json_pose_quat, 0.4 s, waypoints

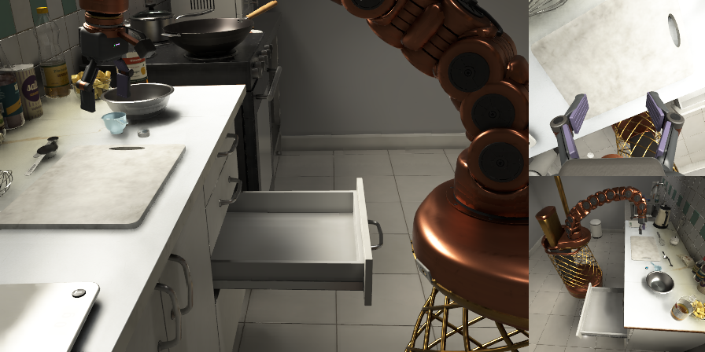R 731 -115 1052, 16 -8 -98, -40 -92 1, 80. Camera 328 895 1336, 11 -91 -39, -99 -10 -5
{"arm": {"position": [0.731, -0.115, 1.052], "rotation": [0.023, 0.975, -0.201, 0.089], "gripper": 0.080}}

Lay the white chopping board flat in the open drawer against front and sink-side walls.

{"arm": {"position": [0.775, -0.080, 1.050], "rotation": [0.022, 0.971, -0.216, 0.100]}}
